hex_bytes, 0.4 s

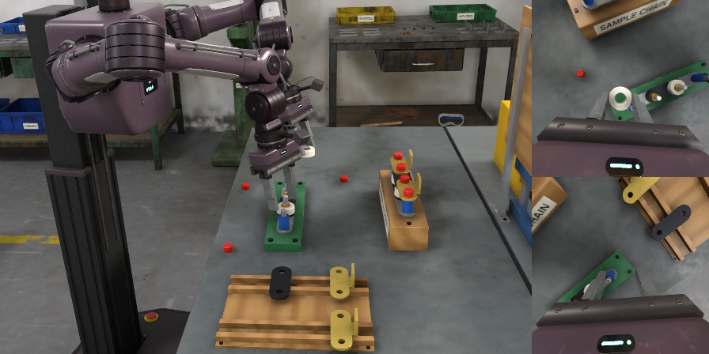R 13 564 1126, 14 99 -10, -64 1 -76, 55. L 77 551 1382, 29 94 -18, -54 0 -84, 41. Base. Camera 684, -2 41 91, 100 4 0

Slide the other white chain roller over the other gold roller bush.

966A048637AD775B87810803C088297407F19F5FCD800800800
